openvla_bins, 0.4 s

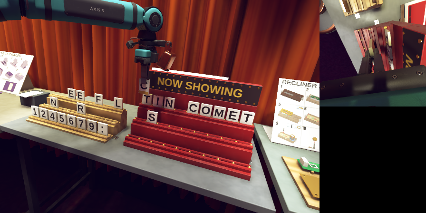R -61 -104 730, -10 94 33, 32 -28 90, 7. Camera 400, 9 -94 -32

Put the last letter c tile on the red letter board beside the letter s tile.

180 166 117 128 128 128 0
